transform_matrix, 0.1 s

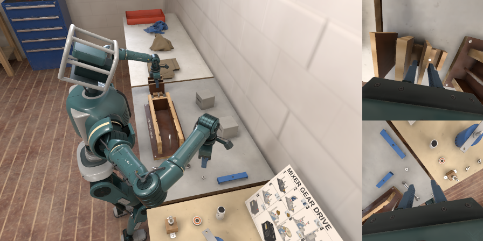R 379 -395 293, 0 -1 -100, -57 -83 0, 42. L 456 496 91, 0 0 -100, -18 -98 0, 27. Base. Camera 51 -904 1065, 29 68 -68, 92 -39 1
right matrix: 0.825 -0.565 0.003 0.379 -0.565 -0.825 -0.006 -0.395 0.006 0.003 -1.000 0.293; gripper: 0.042
left matrix: 0.984 -0.175 -0.001 0.456 -0.175 -0.984 0.001 0.496 -0.001 -0.001 -1.000 0.091; gripper: 0.027
base: 0.000 0.000 0.000

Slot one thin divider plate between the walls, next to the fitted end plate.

left matrix: 0.985 -0.175 0.001 0.456 -0.175 -0.985 0.001 0.496 0.001 -0.001 -1.000 0.088
